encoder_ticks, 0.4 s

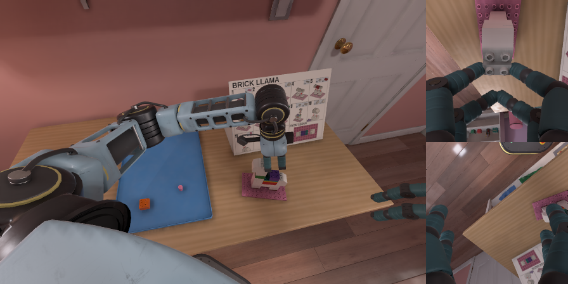R joints 99 70 -79 129 105 -103 -29, 357 -240 320, 0 0 -100, 0 100 0, 112, tips 19 -66 131, 19 66 131, -19 66 131, -19 -66 131. L joints 60 26 -64 102 -114 90 89, 462 13 178, 10 -26 -96, 93 37 -1, 25, tips 19 20 129, 19 -20 130, -19 -5 125, -19 5 126. Torso joints 731. Base. Camera 119 35 644, 54 30 -79, 48 -88 0
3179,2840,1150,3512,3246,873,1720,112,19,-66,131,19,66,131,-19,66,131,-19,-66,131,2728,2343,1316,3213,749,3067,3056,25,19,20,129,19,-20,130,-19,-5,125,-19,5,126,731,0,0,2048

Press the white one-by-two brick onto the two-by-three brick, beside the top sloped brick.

3179,2839,1150,3510,3246,872,1719,112,19,-66,131,19,66,131,-19,66,131,-19,-66,131,2722,2340,1310,3206,741,3057,3052,10,19,-5,119,19,18,107,-19,15,111,-19,-16,112,731,0,0,2048
